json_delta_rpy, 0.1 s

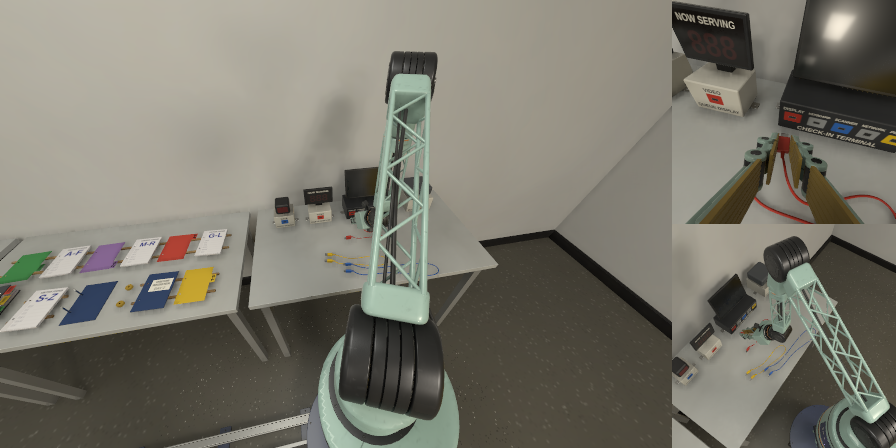R 471 -661 76, 60 -42 -68, -59 -81 -1, 20. Base. Camera 28 143 911, 42 -59 -69, -81 -59 0

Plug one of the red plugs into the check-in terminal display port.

{"arm": {"position": {"x": 1.7, "y": -2.8, "z": -3.6}, "rotation": {"roll": 0.1, "pitch": 0.0, "yaw": -1.0}, "grip": 0.06}}
